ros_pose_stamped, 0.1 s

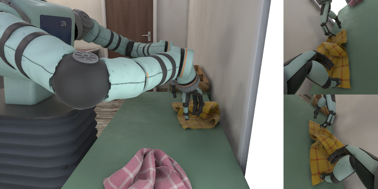R 545 -21 37, -1 0 -100, 58 81 -1, 35, tips 13 16 104, 18 63 105, 3 63 105. L 509 161 38, 0 0 -100, -73 68 0, 34, tips 12 -16 105, 18 -63 105, 3 -63 105. Base. Camera 489 -668 297, -15 95 -29, 99 15 -1
right_pose: {position: {x: 0.5447, y: -0.0205, z: 0.0368}, orientation: {x: -0.306, y: -0.952, z: 0.002, w: 0.003}}
right_gripper: {position: 0.0351}
right_thumb: {thumb_x: 0.0126, thumb_y: 0.0157, thumb_z: 0.1040}
right_index: {index_x: 0.0179, index_y: 0.0632, index_z: 0.1050}
right_middle: {middle_x: 0.0035, middle_y: 0.0635, middle_z: 0.1052}
left_pose: {position: {x: 0.5091, y: 0.1606, z: 0.0381}, orientation: {x: -0.397, y: 0.918, z: -0.001, w: 0.001}}
left_gripper: {position: 0.0343}
left_thumb: {thumb_x: 0.0123, thumb_y: -0.0159, thumb_z: 0.1045}
left_index: {index_x: 0.0177, index_y: -0.0629, index_z: 0.1052}
left_middle: {middle_x: 0.0031, middle_y: -0.0627, middle_z: 0.1054}
base: {forward: 0.0000, left: 0.0000, turn_left: 0.000}

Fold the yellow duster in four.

right_pose: {position: {x: 0.5459, y: -0.0200, z: 0.0262}, orientation: {x: -0.303, y: -0.953, z: 0.000, w: 0.002}}
right_thumb: {thumb_x: 0.0127, thumb_y: 0.0154, thumb_z: 0.1040}
right_index: {index_x: 0.0178, index_y: 0.0626, index_z: 0.1050}
right_middle: {middle_x: 0.0035, middle_y: 0.0631, middle_z: 0.1051}
left_pose: {position: {x: 0.5094, y: 0.1598, z: 0.0270}, orientation: {x: -0.397, y: 0.918, z: -0.002, w: 0.001}}
left_gripper: {position: 0.0348}
left_thumb: {thumb_x: 0.0125, thumb_y: -0.0153, thumb_z: 0.1045}
left_index: {index_x: 0.0177, index_y: -0.0632, index_z: 0.1052}
left_middle: {middle_x: 0.0031, middle_y: -0.0628, middle_z: 0.1054}
base: {forward: 0.0000, left: -0.0001, turn_left: 0.000}
